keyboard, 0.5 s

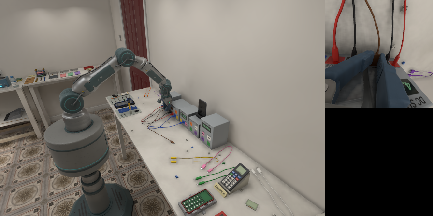R -11 733 1371, -5 94 32, -43 -32 85, 14. Base. Camera 776, -2 47 88, 100 5 0

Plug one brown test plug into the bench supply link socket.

> a19 r5 s11 z14 B 1 0 0.0
